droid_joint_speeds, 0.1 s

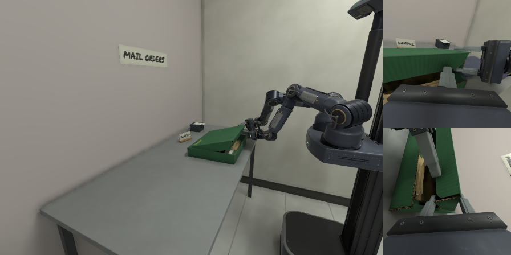R joints -10 89 -66 86 -37 -101 -37, 617 -210 118, 68 70 -20, 29 0 96, 55. L joints -53 94 -33 91 16 -66 21, 577 -150 109, 86 -49 -13, -49 -87 7, 0. Torso joints 585. Base. Camera 348 1212 520, 44 -86 -27, -89 -45 -2

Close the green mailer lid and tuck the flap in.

[0.00, 0.00, 0.00, 0.00, 0.00, 0.00, 0.00, 0.59, -0.08, -0.16, 0.01, 0.23, -0.10, 0.04, 0.03, 0.96, 0.000, 0.000, 0.000, 0.00]
